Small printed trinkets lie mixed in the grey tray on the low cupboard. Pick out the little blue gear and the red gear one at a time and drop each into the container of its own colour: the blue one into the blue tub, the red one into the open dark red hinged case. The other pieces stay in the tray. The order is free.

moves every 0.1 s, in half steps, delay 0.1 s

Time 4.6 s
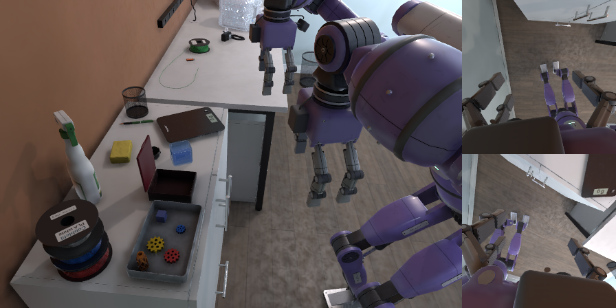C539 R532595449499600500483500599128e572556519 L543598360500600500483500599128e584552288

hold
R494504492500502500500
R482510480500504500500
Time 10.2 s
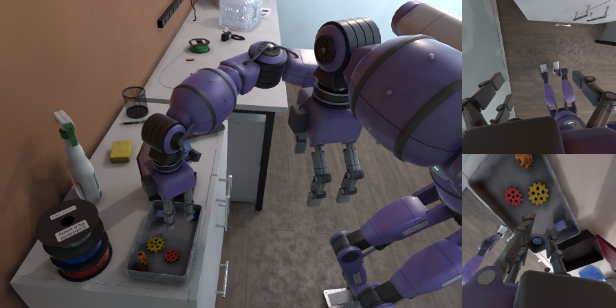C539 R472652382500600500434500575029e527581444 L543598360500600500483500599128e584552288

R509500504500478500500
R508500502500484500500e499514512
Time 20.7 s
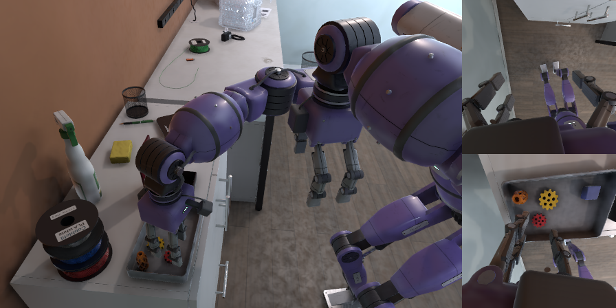C539 R474652359500600500541500591050e531587421 L543598360500600500483500599128e584552288

hold
R498500501
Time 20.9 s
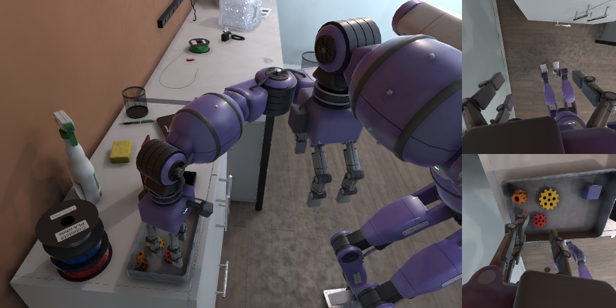C539 R474652359500600500541500591050e531588422 L543598360500600500483500599128e584552288

hold
hold
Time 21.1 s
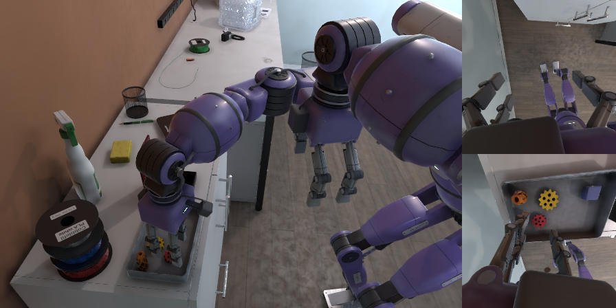C539 R474652360500600500541500591050e531588422 L543598360500600500483500599128e584552288

R500514500
R500528500
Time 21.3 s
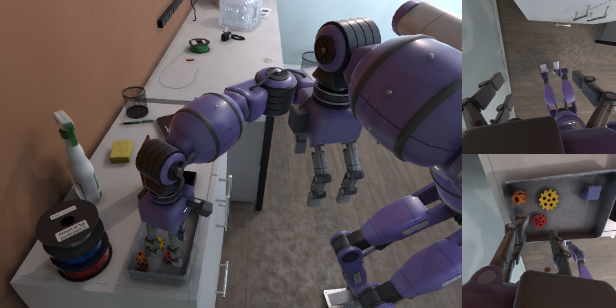C539 R474652359500600500541500591050e531588421 L543598360500600500483500599128e584552288

R498534501
R497528499
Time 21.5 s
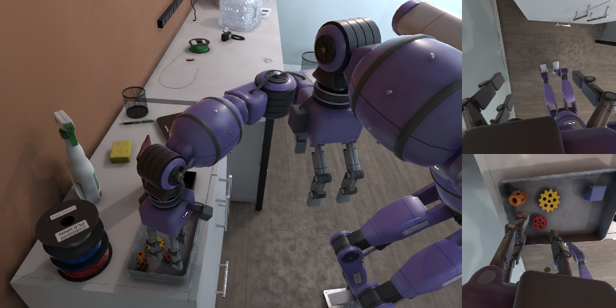C539 R474657359500600500541500591050e531590421 L543598360500600500483500599128e584552288

R500520500
R500514500
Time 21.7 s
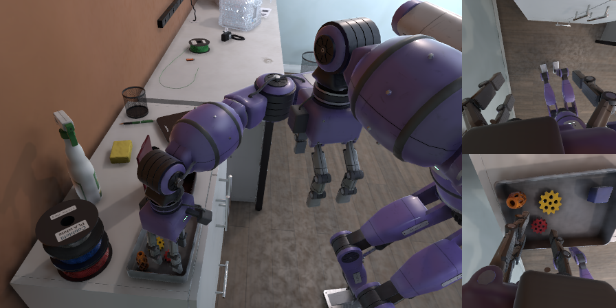C539 R474659359500600500541500591050e531591421 L543598360500600500483500599128e584552288

R500508500
hold
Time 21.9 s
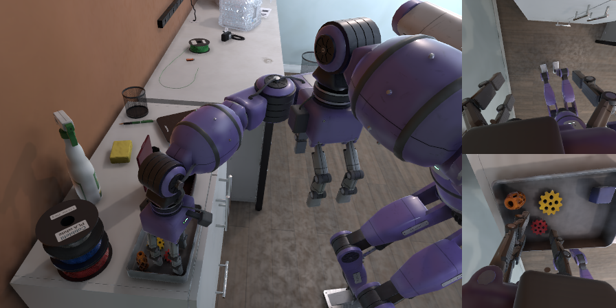C539 R474660359500600500541500591050e531592421 L543598360500600500483500599128e584552288

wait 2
R500500500500500500479
hold
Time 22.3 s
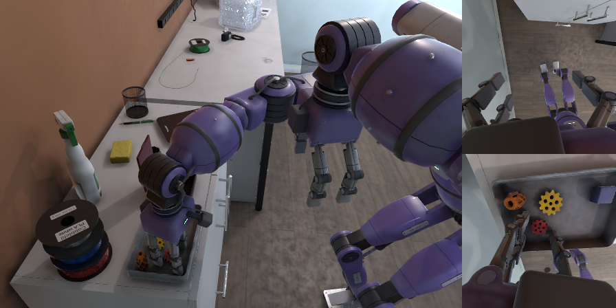C539 R474660359500600500541500591050e531592421 L543598360500600500483500599128e584552288

hold
hold
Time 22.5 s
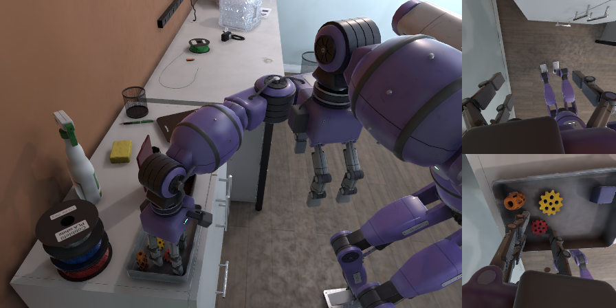C539 R474660359500600500541500591038e531592421 L543598360500600500483500599128e584552288

hold
hold
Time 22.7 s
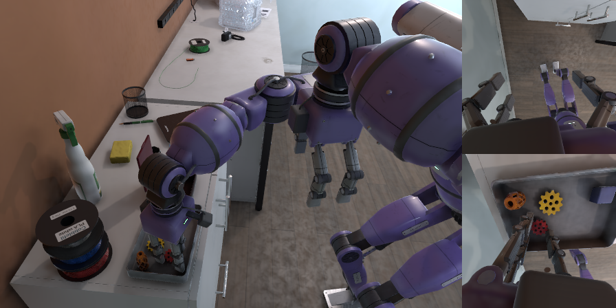C539 R474660359500600500541500591034e531592421 L543598360500600500483500599128e584552288

hold
R500500500500500500495
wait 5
R500486500
R500470500
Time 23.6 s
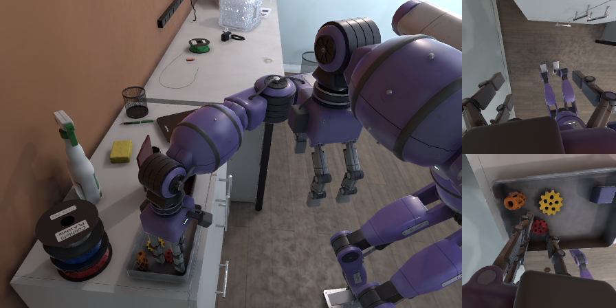C539 R474659359500600500541500591034e531592421 L543598360500600500483500599128e584552288

R499448503
R499436512500496500500
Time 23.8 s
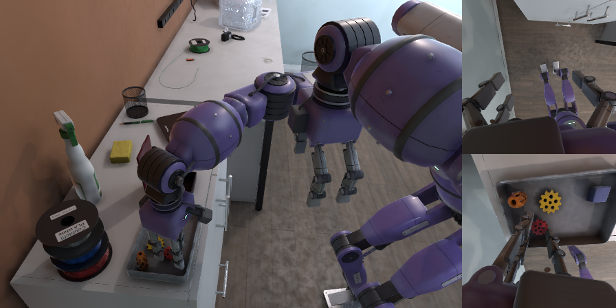C539 R474654360500600500541500591034e531589421 L543598360500600500483500599128e584552288

R496432536501490502500e490456546
R494442565501486502500e487454573
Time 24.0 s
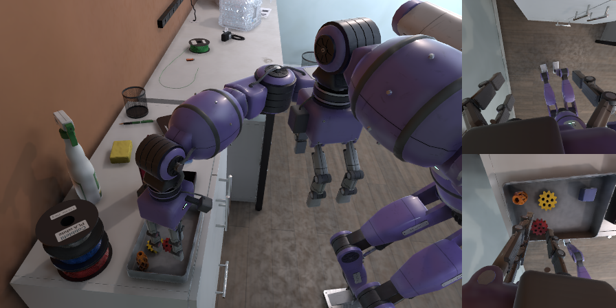C539 R473647363499600500538500593034e530584426 L543598360500600500483500599128e584552288

R489462590501482502500e486468593
R488484601501480502500
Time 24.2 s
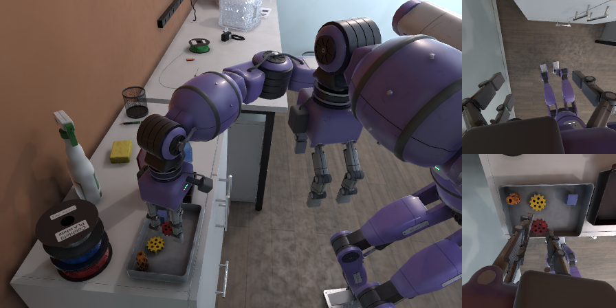C539 R472642369498600500534501594034e529581431 L543598360500600500483500599128e584552288

R489500603502480504500
R489500603502478504500
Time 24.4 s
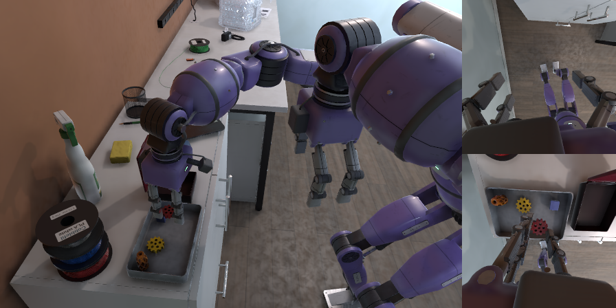C539 R471641381496600500526501597034e528580442 L543598360500600500483500599128e584552288

R489502603502480504500
R488504601501482502500
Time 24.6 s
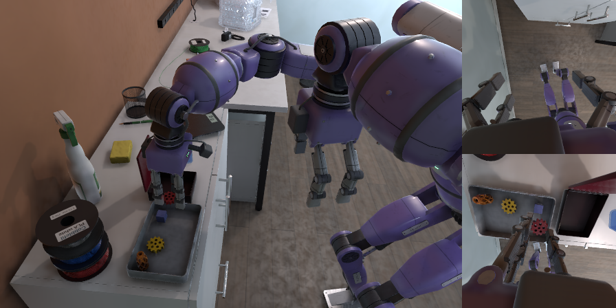C539 R470642395494600500516501599034e528579459 L543598360500600500483500599128e584552288

R490514596501486502500
R492526586501490502500
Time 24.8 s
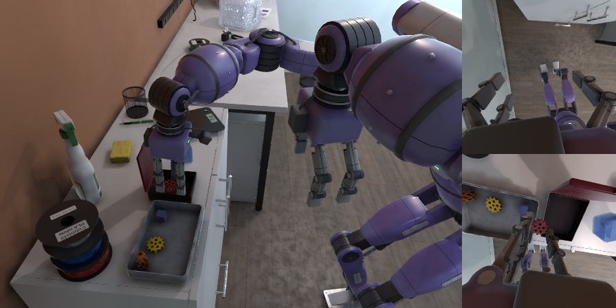C539 R469643406493600500510501599034e530579468 L543598360500600500483500599128e584552288

R494534565
R495536541502500499500
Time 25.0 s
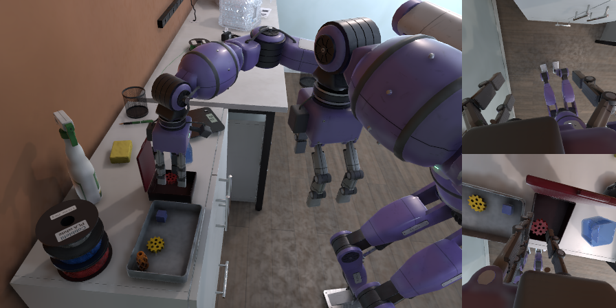C539 R468647413493600500508501600034e531581473 L543598360500600500483500599128e584552288

R497528520
R498518508
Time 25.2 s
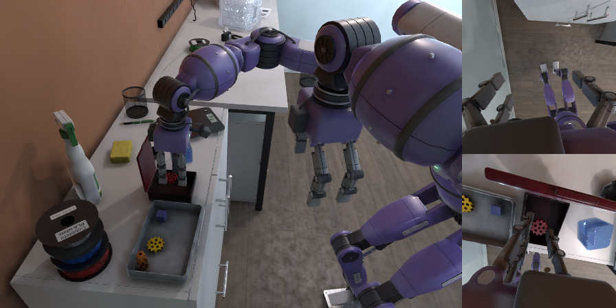C539 R467650416493600501508500600034e531582475 L543598360500600500483500599128e584552288

R499508503
hold
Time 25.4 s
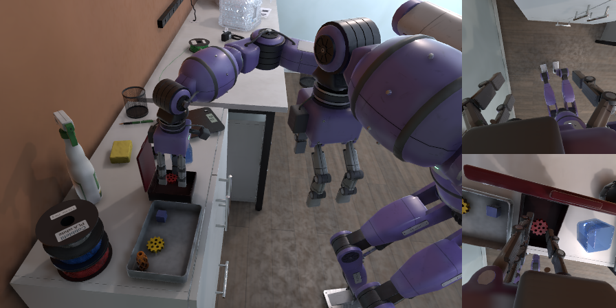C539 R467651416493600501509500600034e531583475 L543598360500600500483500599128e584552288

hold
R502514499
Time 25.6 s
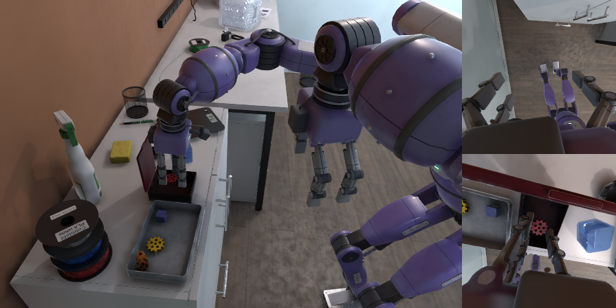C539 R467651416493600501509500600034e531583475 L543598360500600500483500599128e584552288

R500526500
R500532500
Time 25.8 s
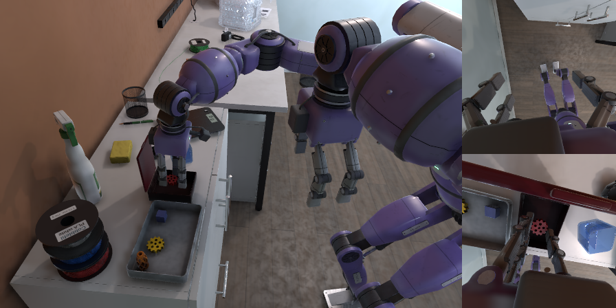C539 R468654416493600501509500600034e531584475 L543598360500600500483500599128e584552288

R500530500
R500524500
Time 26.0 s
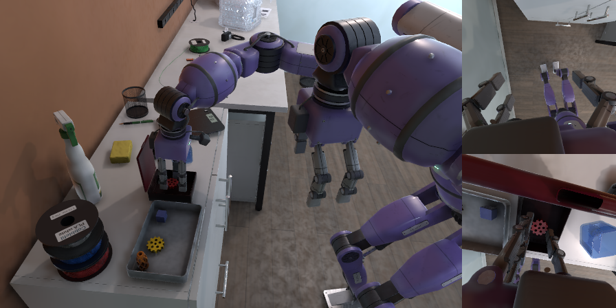C539 R467657416493600501509500600034e531586475 L543598360500600500483500599128e584552288

R500514500500500500511
R500506500
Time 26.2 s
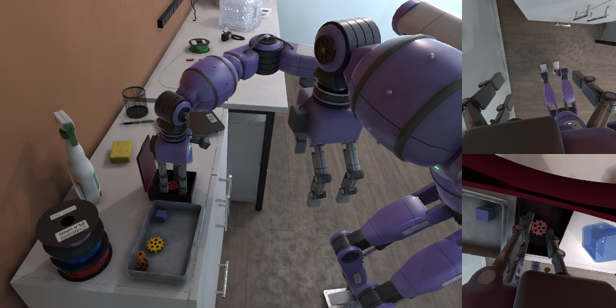C539 R467659416493600501509500600034e531587475 L543598360500600500483500599128e584552288

hold
hold
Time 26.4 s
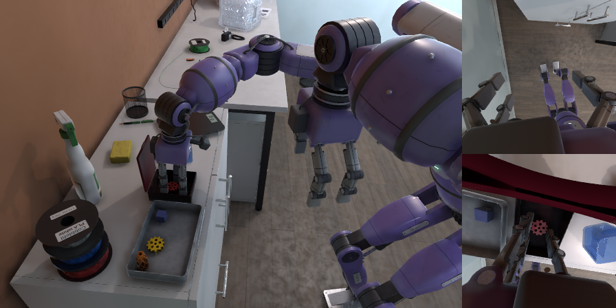C539 R467659416493600501509500600034e531587474 L543598360500600500483500599128e584552288

hold
hold
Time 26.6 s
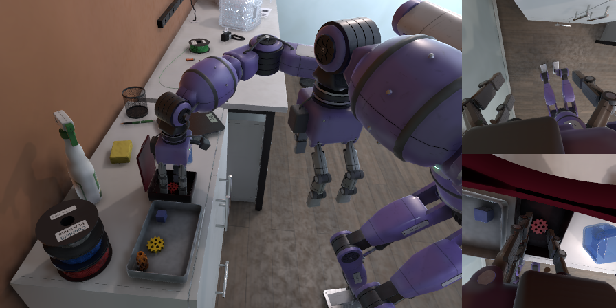C539 R467659416493600501509500600044e531587474 L543598360500600500483500599128e584552288

hold
hold
R500484500
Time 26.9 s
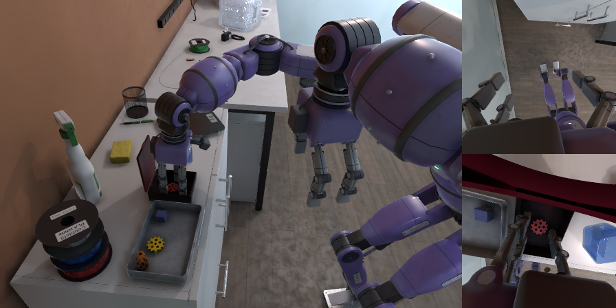C539 R467659416493600501509500600045e531587474 L543598360500600500483500599128e584552288

R500466500500500500540
R502442499498500501540
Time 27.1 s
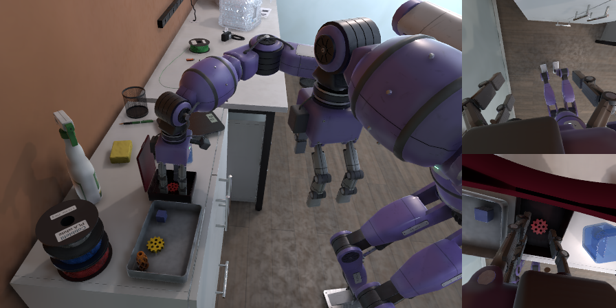C539 R467658416493600501509500600045e531586475 L543598360500600500483500599128e584552288

R507426501500500500540e506458508
R520418503500500500540
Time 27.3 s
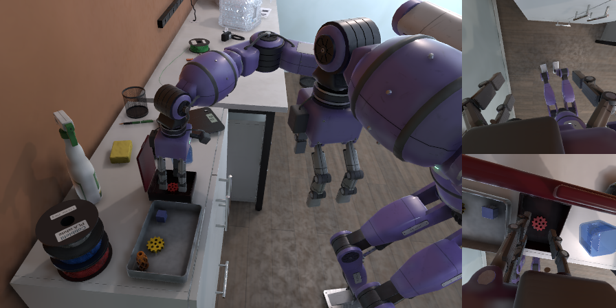C539 R468652416493600500509500600045e531584475 L543598360500600500483500599128e584552288

R535424506500500500540
R540444508500500500540
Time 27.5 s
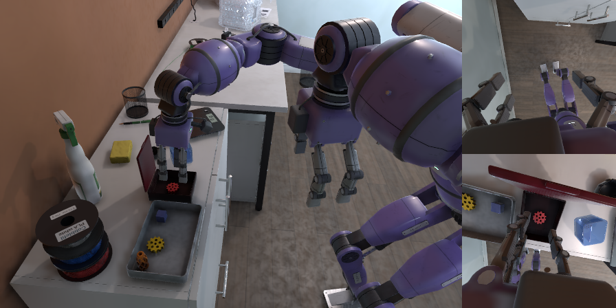C539 R470643416493600500509500600051e532579477 L543598360500600500483500599128e584552288

R540464508501500497540
R530482505501500497540
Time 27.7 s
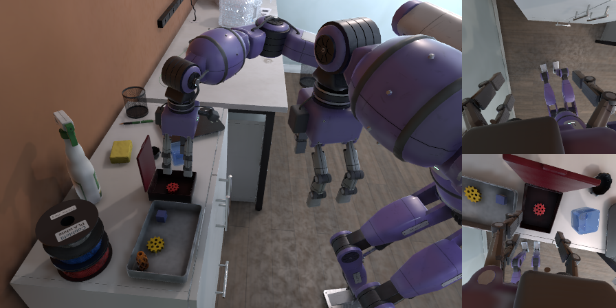C539 R475636417492600500509500600085e535574482 L543598360500600500483500599128e584552288

R517492502499500498540
R507498501499500498538
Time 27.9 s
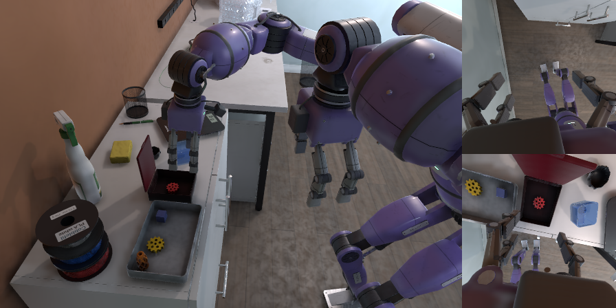C539 R478634418493600501509500600090e535574483 L543598360500600500483500599128e584552288

R501498502
R500500500
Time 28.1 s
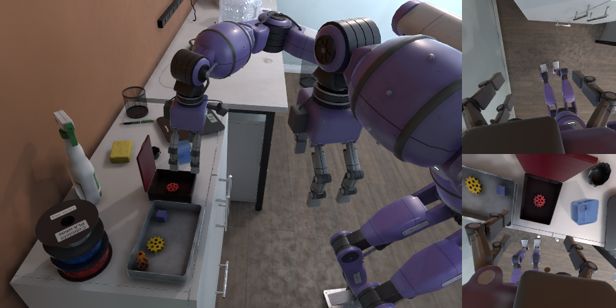C539 R479634418493600500509500600125e536574483 L543598360500600500483500599128e584552288

hold
hold
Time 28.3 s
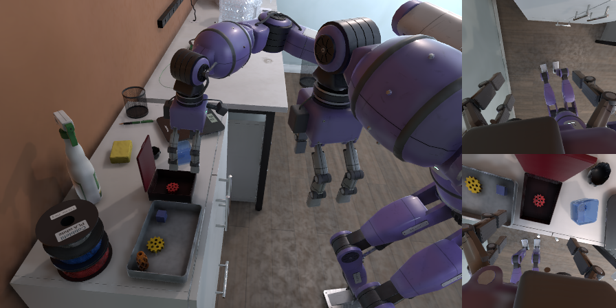C539 R479634418493600500509500600125e536574483 L543598360500600500483500599128e584552288

hold
hold
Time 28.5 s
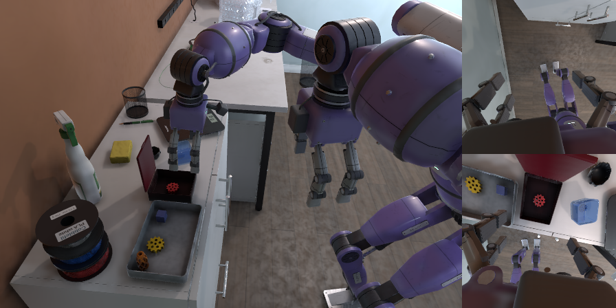C539 R479634418493600500509500600125e536574483 L543598360500600500483500599128e584552288

hold
hold
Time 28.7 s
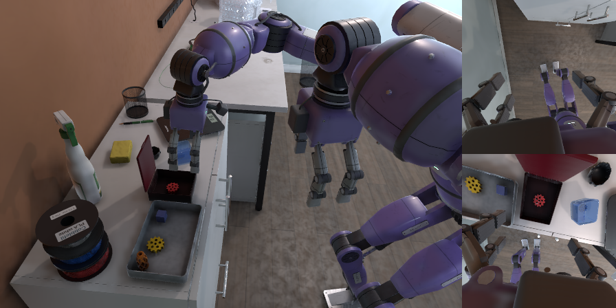C539 R479634418493600500509500600128e536574483 L543598360500600500483500599128e584552288

hold
hold
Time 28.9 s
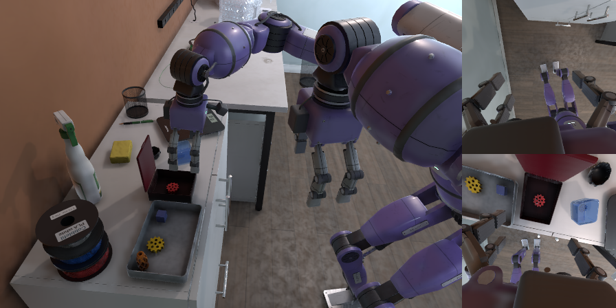C539 R479634418493600500509500600128e536574483 L543598360500600500483500599128e584552288

hold
hold
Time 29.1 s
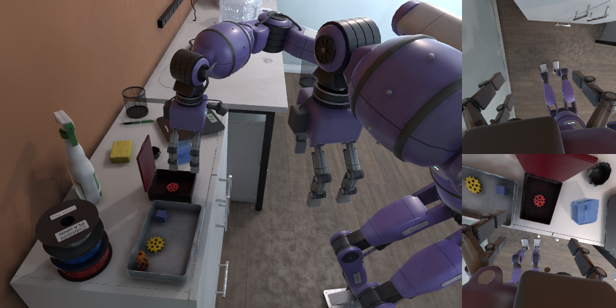C539 R479634418493600500509500600128e536574483 L543598360500600500483500599128e584552288

hold
hold
